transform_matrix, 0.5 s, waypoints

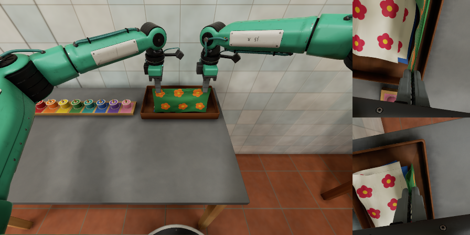R 666 -122 145, 0 0 -100, -100 0 0, 3. L 665 78 144, 0 0 -100, -100 -1 0, 3. Base. Head 0 46. Camera 137 0 516, 70 0 -72, 0 -100 0
right matrix: 0.002 -1.000 0.000 0.666 -1.000 -0.002 -0.002 -0.122 0.002 0.000 -1.000 0.145; gripper: 0.003
left matrix: 0.010 -1.000 -0.001 0.665 -1.000 -0.010 0.002 0.078 -0.002 0.001 -1.000 0.144; gripper: 0.003
base: 0.000 0.000 0.000
head: 0.003 0.798

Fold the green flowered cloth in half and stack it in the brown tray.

right matrix: 0.001 -1.000 0.006 0.708 -1.000 -0.001 -0.011 -0.123 0.011 -0.006 -1.000 0.123; gripper: 0.000
left matrix: 0.010 -1.000 0.000 0.706 -1.000 -0.010 0.006 0.079 -0.006 0.000 -1.000 0.121; gripper: 0.000
